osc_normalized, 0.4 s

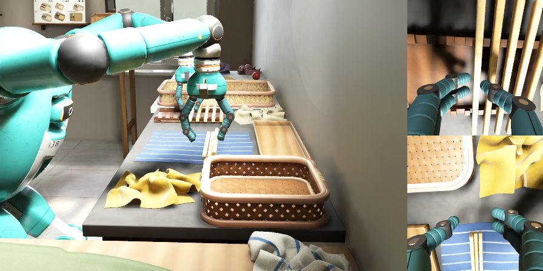R 572 -223 96, 0 0 -100, -100 1 0, 49, tips 0 -34 146, 12 33 147, -12 33 147. L 498 326 38, 9 0 -100, 100 -1 9, 15, tips 0 16 146, 12 -16 147, -12 -16 147. Base. Camera 609 -1269 391, -4 96 -27, 100 4 0

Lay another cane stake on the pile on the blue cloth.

[0.000, 0.000, 0.000, 0.000, 0.000, 0.000, 0.21, 0.000, 0.000, 0.000, 0.000, 0.000, 0.000, 0.000, 0.000, 0.000, -0.003, 0.000, -0.046, 0.000, 0.000, 0.000, 0.75, 0.000, 0.000, 0.000, 0.000, 0.000, 0.000, 0.000, 0.000, 0.000, 0.000, 0.000, 0.000]
